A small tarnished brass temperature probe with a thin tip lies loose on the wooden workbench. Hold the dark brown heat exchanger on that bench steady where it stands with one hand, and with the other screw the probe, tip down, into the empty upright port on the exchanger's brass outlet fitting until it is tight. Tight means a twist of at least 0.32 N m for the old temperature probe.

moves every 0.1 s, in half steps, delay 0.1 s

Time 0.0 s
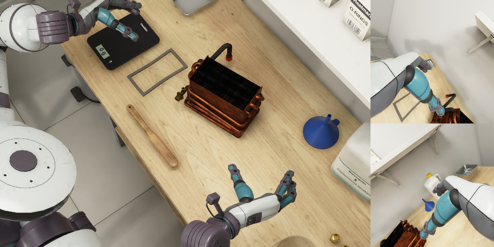C564 R542792354512545589599505485119t521486652i530630654m506630655e518853233 L454797478591541492504474404119t521513652i530370654m506370654e324839493

hold
Li499500500m500502500
Li497500500m500524498
Li494500500m500554482
Li493500499m502566454
Lm503547449
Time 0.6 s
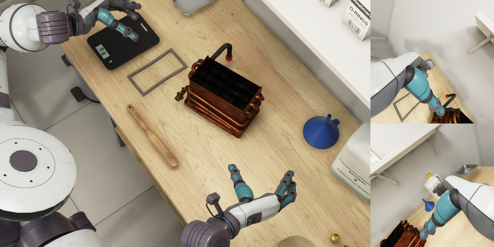C564 R542792354512545589599505485119t521486652i530630654m506630655e518853233 L454797478591541492504474404102t521514652i525371653m505412644e324839493

Lm502520464
hold
Lm500502492
Lm500500494
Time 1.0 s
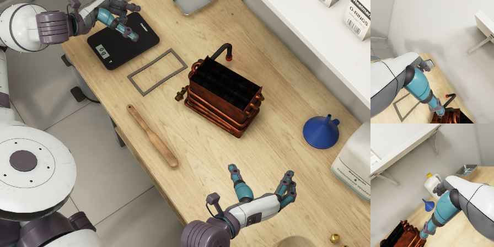C564 R542792354512545589599505485119t521486652i530630654m506630655e518853233 L454797478591541492504474404084t521514652i522374654m508445599e324839493

hold
L501500499501502501500
L505502493503504503500
L508504490503508503500
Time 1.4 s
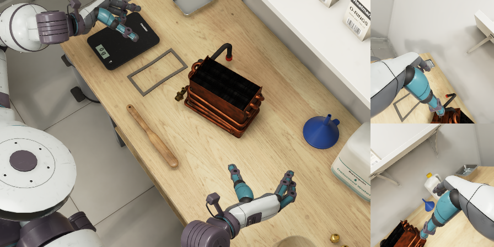C564 R542792354512545589599505485119t521486652i530630654m506630655e518853233 L454797477590542492503474403084t521514652i522375654m508445593e324839493

L512506486504512504500
L514506482507514507500
L517506477508518509500
L520506474511522509500
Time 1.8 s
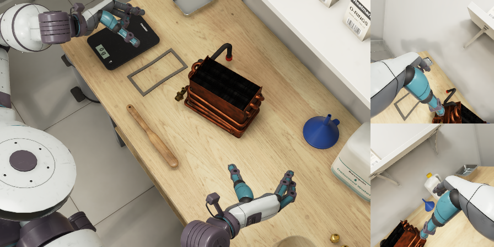C564 R542792354512545589599505485119t521486652i530630654m506630655e518853233 L457799474587546486495478403084t521514652i522375654m508445593e326839493

L520508471512524510500
L521508467514528509500e517500504
L523508463515532511500e520496504
L525510459518534511500e524500505
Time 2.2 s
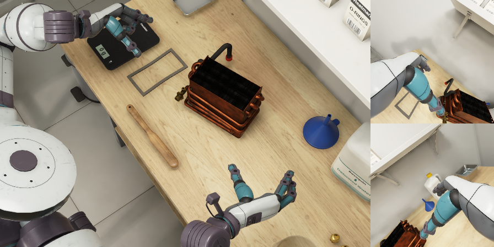C564 R542793354512545589599505485119t521486652i530630654m506630655e518853233 L461801467580555475479486403084t521514652i522375654m508445593e331840494

L526508455519536509500e529502506
L525508450519540509500e529500506
L525506447522542510500e531498507
L524506446524544508500e535496506
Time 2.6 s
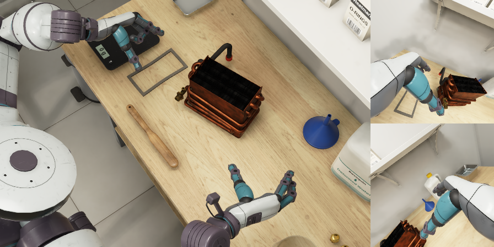C564 R542793354512545589599505485119t521486652i530630654m506630655e518853233 L466803456566565464454498411084t521514652i522375654m508445593e337840496

L523506442525548507500e535494506
L521506440528550504500e539496505
L521502437530550503500e542496508
L520502436530552500500e542490505
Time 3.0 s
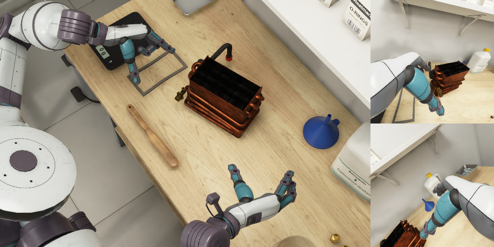C564 R542793354512545589599505485119t521486652i530630654m506630655e518853233 L470805444549577458426511433084t521514652i522375654m508445593e345839497

L519500434531554499500e541488506
L516500437531554496500e544486503
L516498437533556494500e547484504
L516496437533556492500e547482504
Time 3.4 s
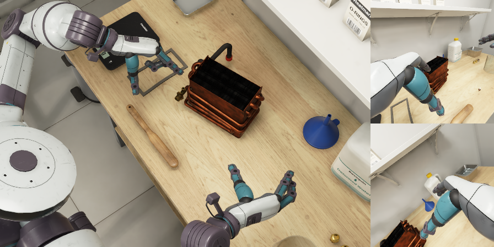C564 R542793354512545589599505485119t521486652i530630654m506630655e518853233 L473806430534586462407523470084t521514652i522375654m508445593e355836498

L516494437532556490500e548478502
L513496437532556487500e548476499
L514494438532556485500e545474499
L514494438531554483500e545472499
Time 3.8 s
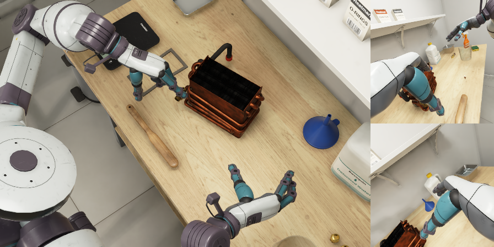C564 R542793354512545589599505485119t521486652i530630654m506630655e518853233 L476805417527592473407532516084t521514652i522375654m508445593e366831499

L514492441529554482500e544470498
L514492441528552480500e545470496
L514490444528552477500e544468495
L514490444527550476500e543466494
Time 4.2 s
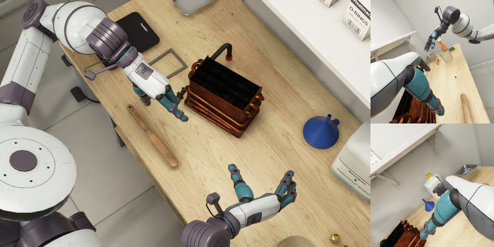C564 R542793354512545589599505485119t521486652i530630654m506630655e518853233 L479804405531593483426535557084t521514652i522375654m508445593e376824498

L515488446525548477500e543466494
L514490447522546477500e540462491
L515490448521544476500e537464490
L515490451521540476500e533462492
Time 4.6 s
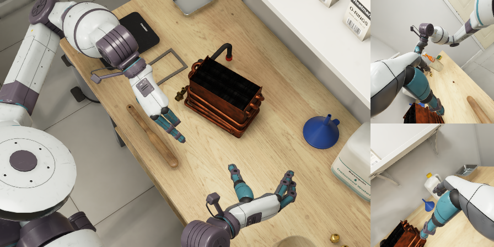C564 R542793354512545589599505485119t521486652i530630654m506630655e518853233 L483801394542590488457532584084t521514652i522375654m508445593e385817497

L515490451518538475500e536466489
L515490454517536477500e529464490
L513490455517536477500e530466489
L513490458514532477500e526464487
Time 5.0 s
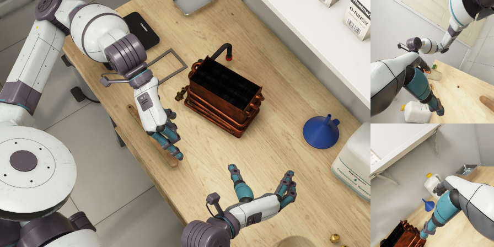C564 R542792354512545589599505485119t521486652i530630654m506630655e518853233 L487799384554583487487524596084t521514652i522375654m508445593e392809494

L512494460512530478500e526470487
L513492464511528479500e523468487
L512494465511524482500e522470488
L511492468509522483500e519470485
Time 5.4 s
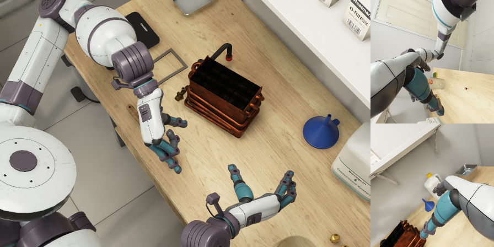C564 R542793354512545589599505485119t521486652i530630654m506630655e518853233 L490797375563575482511514598084t521514652i522375654m508445593e398802492

L508494471509520483500e515472489
L508496473508518485500e515476489
L507494478506516486500e512482492
L505496482503512489500e509484492
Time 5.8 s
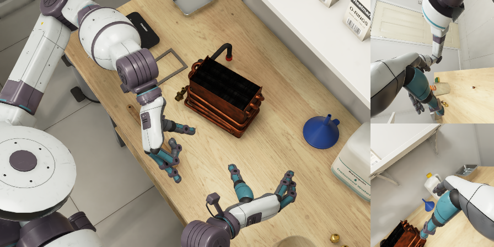C564 R542792354512545589599505485119t521486652i530630654m506630655e518853233 L492795369569569477526505596084t521514652i522375654m508445593e401796490

L505498485503510492500e506486495
L505496487503508492500e506488495
L505498490503506494500e509494495
L503498494502504496500e503494497
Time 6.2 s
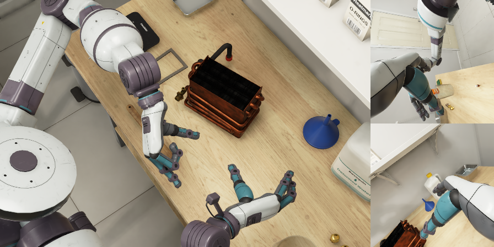C564 R542793354512545589599505485119t521486652i530630654m506630655e518853233 L493794366572565474533501594084t521514652i522375654m508445593e403793488

hold
hold
hold
hold
R500500503500498500500
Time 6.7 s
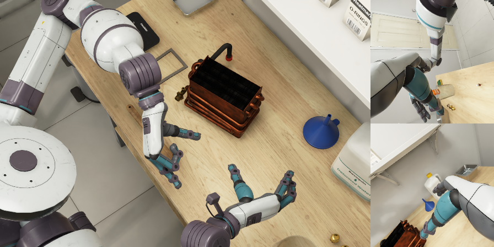C564 R542792354512545589599505485119t521486652i530630654m506630655e518853233 L494794365572564474534500594084t521514652i522375654m508445593e403792488

R500502508499496501500
R499504517497494500500
R499504523494492500500
R499506528494488500500e509492513
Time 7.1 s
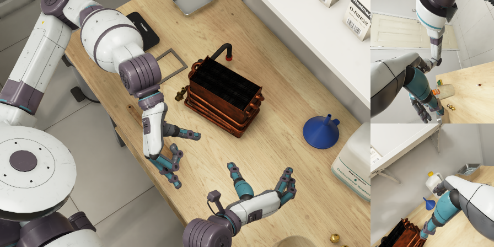C564 R541793356508546588599505488119t521486652i530630654m506630655e519853234 L494794365572564474534500594084t521514652i522375654m508445593e403792488

R498506534493484501500e512492513
R497506538493482501500e515492519
R495508545493480501500e516490523 L500500500
R492508551493478501500e517488525
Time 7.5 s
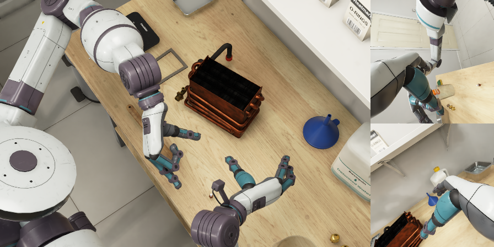C564 R540795364498551586600505499119t521486652i530630654m506630655e522851238 L494794365572564474534500594084t521514652i522375654m508445593e403792488

R492508553492476500500e519484526
R489508556490474498500e521480532
R487508560490472498500e521478532
R487508563490472498500e522474534
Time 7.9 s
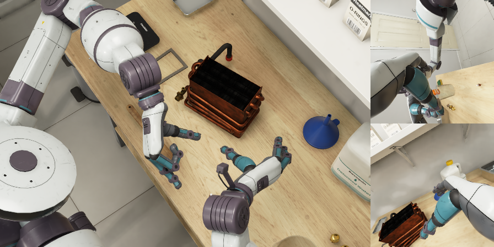C564 R537797375483557580598505517119t521486652i530630654m506630655e526847244 L494794365572564474534500594084t521514652i522375654m508445593e403792488

R486506564490472498500e522470534
R483506564492470497500e521468535
R483506564492470497500e521464538
R484506563492470497500e520460536
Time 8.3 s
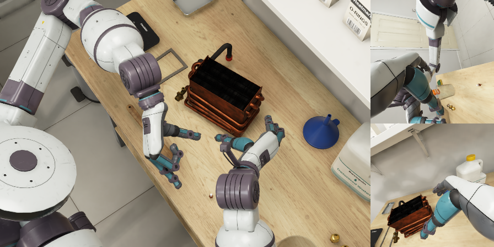C564 R534798387470563572594505535119t521486652i530630654m506630655e531841252 L494794365572564474534500594084t521514652i522375654m508445593e403792488

R484504563493472495500e518456535
R484504560493472495500e517454533
R485504557493474495500e515450535
R488504555495476494500e513450532
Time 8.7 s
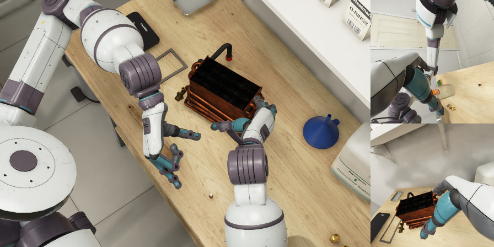C564 R529800401456569558583506556119t521486652i530630654m506630655e535832260 L494794365572564474534500594084t521514652i522375654m508445593e403792488

R490504552495478494500e511448533
R493502549495478494500e509444527
R496500547496480493500e507446529
R499500541496484493500e505448523
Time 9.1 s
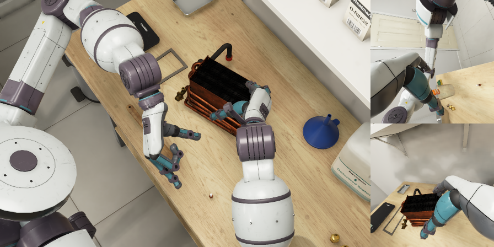C564 R527801412451574546572505569119t521486652i530630654m506630655e538821267 L494794365572564474534500594084t521514652i522375654m508445593e403792488

R504502537496486493500e503450524
R507498534497486494500e501448518
R508500530499488493500e499452517
R512498525499492493500e498454513 Le500500500
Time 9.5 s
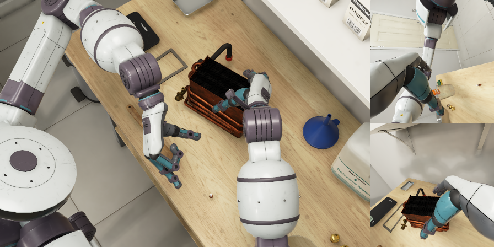C564 R528801419449577539564504577119t521486652i530630654m506630655e538810273 L494794365572564474534500594084t521514652i522375654m508445593e403792488

R512498522499492493500e498456513
R512494519499494493500e495460510
R512496516499496493500e495464507
R514496512499496496500e495468507
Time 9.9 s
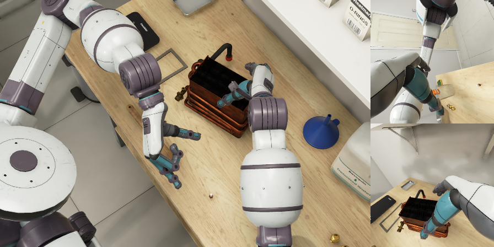C564 R530801423451580535560502580119t521486652i530630654m506630655e538800276 L494794365572564474534500594084t521514652i522375654m508445593e403792488

R511496509500496497500e497476508
R510498508500498497500e497484503
R507498505e497484503
R506498503500500497500
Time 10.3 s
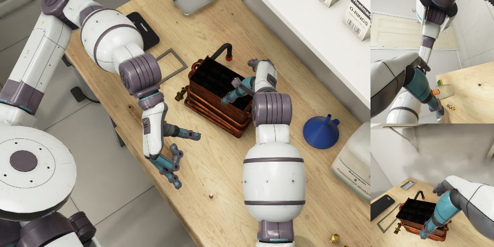C564 R533800426453581533558500581119t521486652i530630654m506630655e537795277 L494794365572564474534500594084t521514652i522375654m508445593e403792488

R501500501
hold
hold
R501514501 L500506500t500498501i499502501
R500528503 L501510499t500495501i500506500
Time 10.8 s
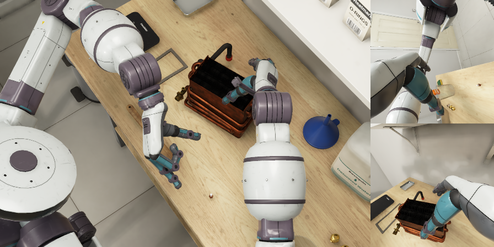C564 R533800426453582533558500581119t521486652i530630654m506630655e537794277 L494794365572564474534500594084t521514652i522375654m508445593e403792488

R498546504 L503520500t500492501i500509500
R495556507 L506530500t500489501i500510500
R491562508e502516496 L507540502t500488501i500510500e501520504
R488560508 L506542500i500510500e501516501
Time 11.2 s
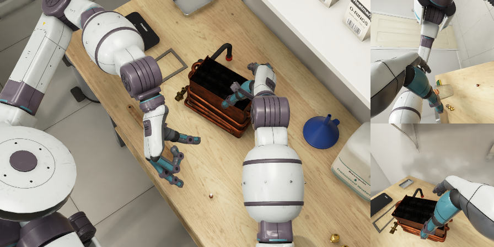C564 R533808427453582533558500581119t521486652i530630654m506630655e537798277 L494798365572564474534500594071t521506654i522384654m508445593e404794488

R487558506 L504544499t500495499i500510500e501516501
R487558506 L506544500t500494499i500510500e501520504
R493548507e501518501 L508544500t500492499i500511500e501522504
R494536505t500501501i500499501m500498500e501514501 L507546502t500490500i500511500e503526503
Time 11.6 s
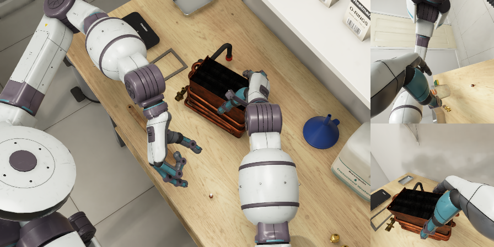C564 R530821429454582533558500581119t521486652i530630654m506630655e538802276 L495807365572564474534500594054t522495654i522397655m508445593e404798489

R496516501t500505501i500498500m500495500e501508501 L506544500t500490500i501511500e501520501
R496510498t500501501m500492500e500504500 L504546499t500489500i501511500e503520500
Rm500490500 L506544500t500489500i501511500e501520501
Rt500509503i499494502m500499500 L506544500t500490500i500505500e503522500
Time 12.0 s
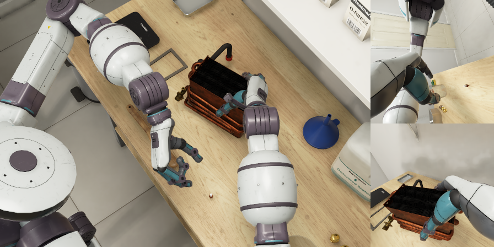C564 R530825429454582534558500581119t522484651i531633652m506627654e538803276 L497817365572564474534500594034t522483653i523411655m508445593e404803490

Rt499515504i499492503m500500501 L506544500t500490500i500505500e503522500
R496508498t498519505i499490503m500498501 L507542499t500490500e504520499
Rm500496501 L506544500t500500499i500502500e501522501
Rt499515503 L507546502t500496499i501507499m500500498e501524501
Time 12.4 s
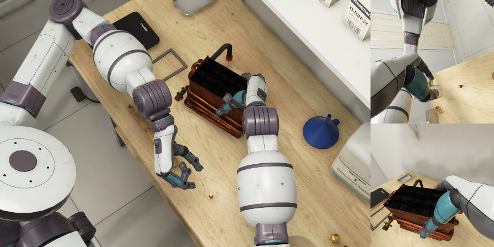C564 R530825429454582534558499581119t522488652i530631653m506627655e538803276 L498826365572564474534500594018t522470653i523418655m508445593e404808490

Rm500494501 L508548503t500498500i500501500m500501500e501524501
L507544502i500499500e501524501
R499514501 L506542500t500497501m500500501e501524501
R499518501t499509502i499490503m500494500 L508540500t500498500i500502500e503520500
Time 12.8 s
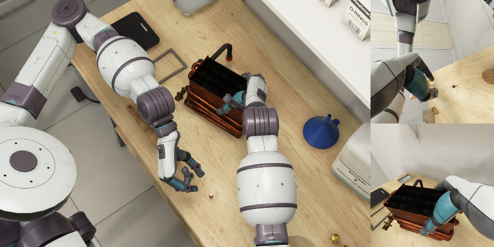C564 R530825429454582534558499581115t522493654i530629654m506627655e538804276 L500836365572564474534500594014t522468653i523421655m508446593e405813491

R499524501 L510536499t500493498i501508498m500500497e506516497
R499528501 L511534498t500498500i500501500m501500500e509512495
R497534503t498512503i499489503m500497501 L511530498i499496501m500500501
R496538501 L513528499i499494501
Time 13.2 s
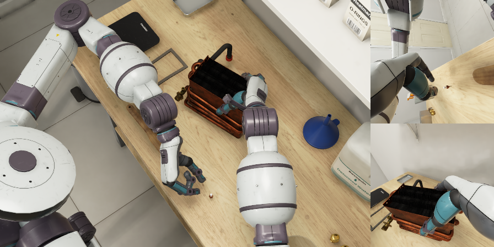C564 R530825429455582535559498581117t524491653i531631653m506626654e538804275 L501844364572564474534500594007t522463652i524425654m509446591e406817490

R496544501 L513526499t500501500
R497548503 L513524499
R496548501 L513524499
L513522499
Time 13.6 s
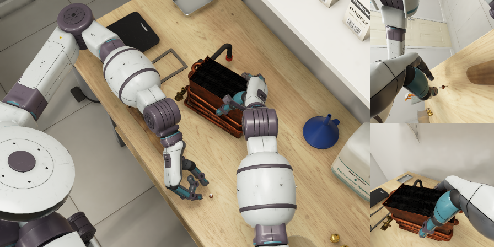C564 R530825429455582535558498581119t525488653i533632653m507626655e538804275 L503849363572564474534500594011t522464653i523420655m508446593e407820489

L511516501
L507508502
L506504503
hold
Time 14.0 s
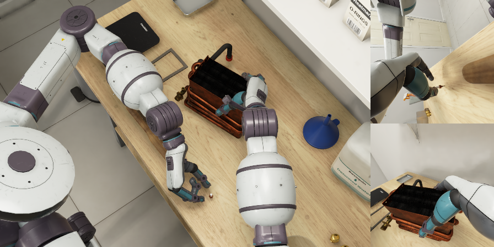C564 R530825429455582535558497581119t525488653i533632653m507626655e538804275 L505852363572564474534500594012t522465653i523419655m508446593e408822489

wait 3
L506504503
L507506505
hold
hold
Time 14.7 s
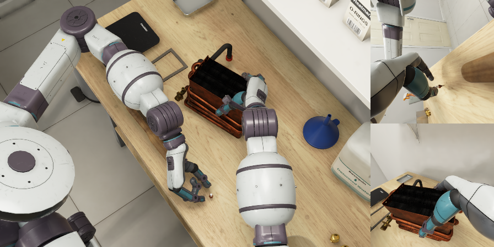C564 R530825429455582535558497581119t525488653i533632653m507626655e538804275 L505852363572564474534500594012t522465653i523419655m508446593e409823489

L506502503
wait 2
L507506502t500499500i500501500
L513510499t500495499i501504499m500500498e507498499
L519518497t500498500i500501500m500500499e515500492
L523522495t500497500i500502500
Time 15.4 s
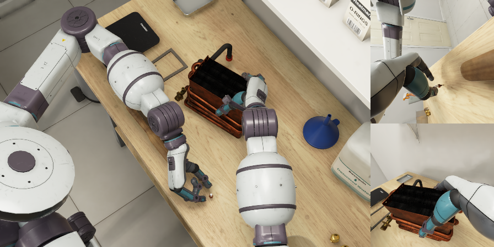C564 R530825429455582535558497581119t525488653i533632653m507626655e538804275 L506853363572564474534500594010t522463653i523421654m508446593e409823489

L523520498t501493499i501506499m500500497
L518518499t500501500i500500501m500500501
L513510499
Lt499505501i499496501
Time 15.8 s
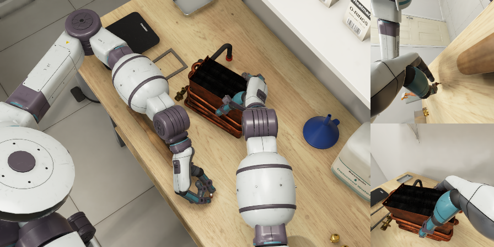C564 R530825429455582535559497581119t525488653i533632653m507626655e538804275 L509857362572564474534500594002t522458652i524425654m508446591e412825487

hold
Li500502500
Lt500496500i501506500
Lt500494500
Li501507500
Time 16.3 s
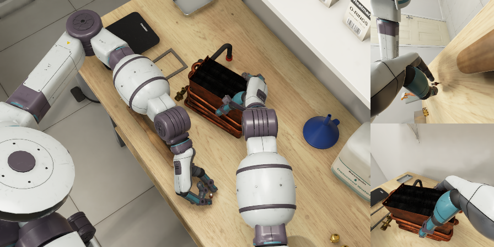C564 R530825429455582535559497581119t525488653i533632653m507626655e538804275 L510857362572564474534500594007t521462653i524424655m508446593e413825487

Lt500496500i501506500
Lt500496500i501506500
Lt500496500i501505500
Lt500497499i500505498m500500499
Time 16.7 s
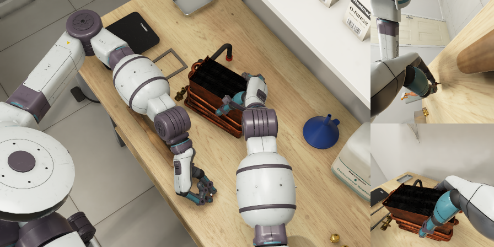C564 R530825429455582535559497581119t525488653i533632653m507626655e538804275 L510857362572564474534500594000t522457653i525430656m508446593e413825487

Lt501493497i501509496m500500496
Lt502488496i502513495
Li502510496m500500496
Lt501493498i501505498m500500496
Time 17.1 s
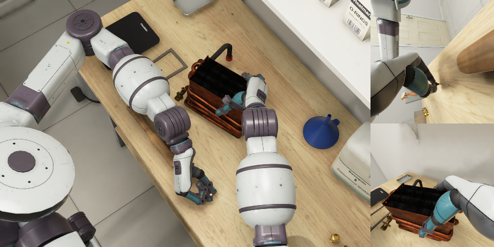C564 R530825429455582535559497581119t525488653i533632653m507626655e538804275 L510857362572564474534500594000t521456653i525433655m508445590e413825487

Lt501495499i500504499m500500496
Lm500500496
Lm500500496
Lm500500496
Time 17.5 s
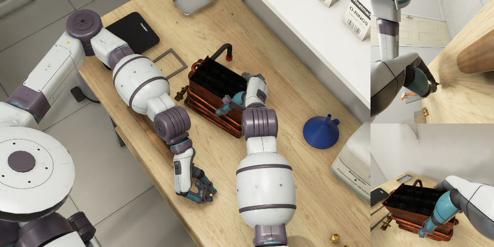C564 R530825429455582535559497581119t525488653i533632653m507626655e538804275 L510857362572564474534500594000t521455653i525432655m508445585e413825487

hold
Li501505498m500499498
hold
hold
